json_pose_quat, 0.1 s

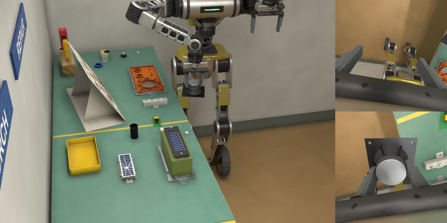R 400 -139 152, 0 0 -100, -1 -100 0, 56. L 356 190 386, 0 0 -100, 0 -100 0, 110. Base. Camera 2044 -516 1090, -83 13 -54, 15 99 1
{"right": {"position": [0.400, -0.139, 0.152], "rotation": [0.000, 1.000, -0.007, 0.000], "gripper": 0.056}, "left": {"position": [0.356, 0.190, 0.386], "rotation": [0.001, 1.000, 0.001, 0.000], "gripper": 0.110}, "base": [0.000, 0.000, 0.000]}

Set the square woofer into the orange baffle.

{"right": {"position": [0.400, -0.140, 0.153], "gripper": 0.046}, "left": {"position": [0.356, 0.189, 0.386]}, "base": [-0.001, 0.000, -0.089]}
